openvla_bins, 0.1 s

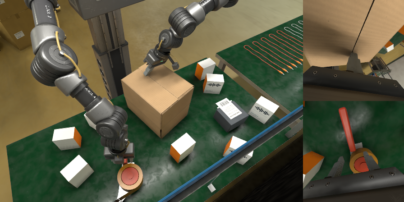R -121 251 800, 2 61 79, 100 -5 2, 60. L -23 -133 888, -48 54 70, -63 35 -70, 0. Base. Camera 875, -2 -61 -79

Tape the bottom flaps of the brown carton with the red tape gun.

127 129 139 128 128 128 115 128 128 128 128 128 128 0 128 128 128
